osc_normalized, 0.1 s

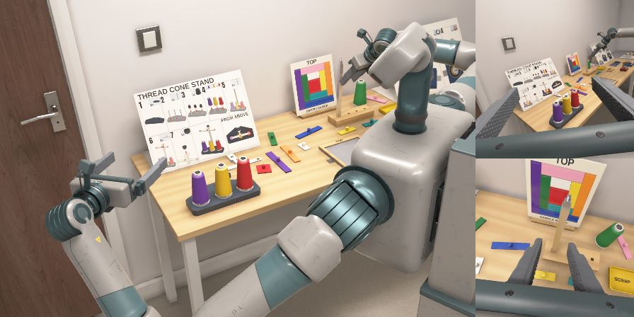R 579 -696 212, 63 -22 -75, -33 -94 0, 44. L 556 338 395, 36 -93 -10, -93 -37 3, 128. Base. Camera -315 947 1019, 57 -63 -52, -77 -64 -6

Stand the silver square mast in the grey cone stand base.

[0.020, -0.004, -0.002, 0.001, -0.005, -0.016, 0.31, 0.000, 0.000, 0.000, 0.000, 0.000, 0.000, -1.00, 0.000, 0.000, 0.000]
